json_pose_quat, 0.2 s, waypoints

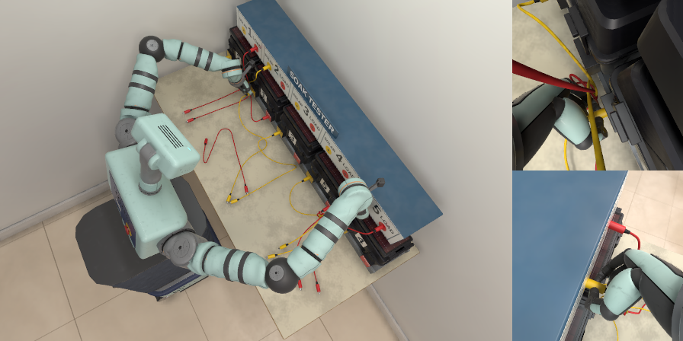R 671 -352 238, 47 47 -75, -11 -81 -57, 2, tips 13 27 90, 16 45 93, 6 38 52. L 625 283 53, 42 -57 -70, 10 -74 67, 1, tips 11 -30 90, 15 -47 92, 5 -38 53. Base. Camera 207 -456 1265, 20 32 -93, 87 -49 2
{"right": {"position": [0.671, -0.352, 0.238], "rotation": [0.280, -0.927, 0.123, -0.216], "gripper": 0.002, "thumb": [0.013, 0.027, 0.090], "index": [0.016, 0.045, 0.093], "middle": [0.006, 0.038, 0.052]}, "left": {"position": [0.625, 0.283, 0.053], "rotation": [0.339, 0.914, 0.123, 0.186], "gripper": 0.001, "thumb": [0.011, -0.030, 0.090], "index": [0.015, -0.047, 0.092], "middle": [0.005, -0.038, 0.053]}, "base": [0.000, 0.000, 0.000]}

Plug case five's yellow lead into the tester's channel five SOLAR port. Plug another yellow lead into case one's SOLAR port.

{"right": {"position": [0.675, -0.349, 0.238], "rotation": [0.280, -0.928, 0.123, -0.214], "gripper": 0.000, "thumb": [0.018, 0.053, 0.074], "index": [0.022, 0.022, 0.072], "middle": [0.006, 0.038, 0.053]}, "left": {"position": [0.631, 0.284, 0.054], "rotation": [0.340, 0.914, 0.119, 0.186], "gripper": 0.000, "thumb": [0.018, -0.053, 0.074], "index": [0.021, -0.024, 0.073]}}
